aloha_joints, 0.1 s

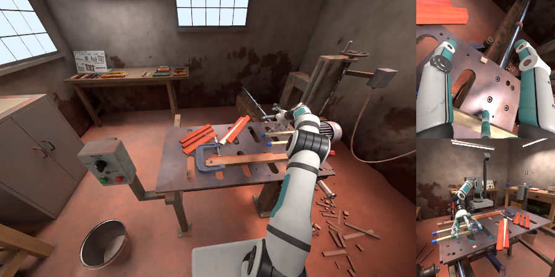R joints 35 54 51 36 42 55, 821 -404 68, 70 -1 -72, -24 -95 -22, 158, tips 0 -90 147, 86 -28 147, 53 73 147, -52 73 147, -86 -28 147. Torso joints 474. Base. Head -7 40. Camera 27 174 630, 76 -9 -64, -12 -99 0
[0.603, 0.942, 0.890, 0.623, 0.732, 0.952, 1.00, 0.000, -0.090, 0.147, 0.086, -0.028, 0.147, 0.053, 0.073, 0.147, -0.052, 0.073, 0.147, -0.086, -0.028, 0.147, 0.474, 0.000, 0.000, 0.000, -0.122, 0.697]

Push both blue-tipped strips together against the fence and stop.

[0.616, 0.873, 0.995, 0.598, 0.734, 0.945, 1.00, 0.000, -0.090, 0.147, 0.085, -0.028, 0.147, 0.053, 0.073, 0.147, -0.053, 0.073, 0.147, -0.085, -0.028, 0.147, 0.474, 0.000, 0.000, 0.000, -0.122, 0.697]
